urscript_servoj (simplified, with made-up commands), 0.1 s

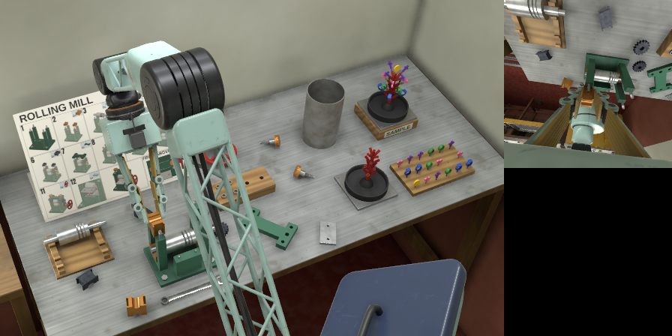R joints 91 37 93 1 84 1, 31 -626 180, 3 56 -83, -100 4 -1, 28. Torso joints 33. Base. Camera 411 469 1611, -34 -58 -74, -88 47 4
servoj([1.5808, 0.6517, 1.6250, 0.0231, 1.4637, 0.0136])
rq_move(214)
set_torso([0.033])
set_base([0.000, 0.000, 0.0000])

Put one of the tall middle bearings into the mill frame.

servoj([1.5780, 0.6613, 1.6380, 0.0176, 1.4347, 0.0195])
rq_move(255)
set_base([0.000, 0.000, 0.0002])
